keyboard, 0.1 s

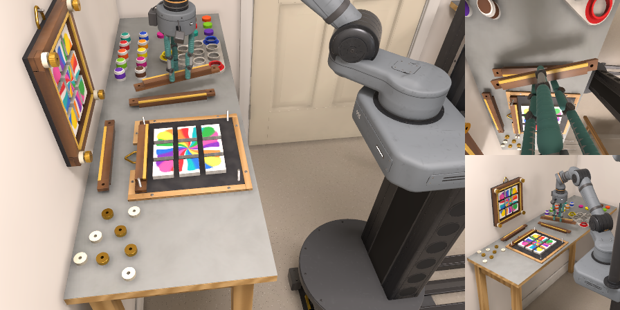R -157 607 984, -7 100 2, 60 3 80, 38. Camera 700, 0 69 72, 100 0 0

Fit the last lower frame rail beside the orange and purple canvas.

> d15 s22 q7 x10
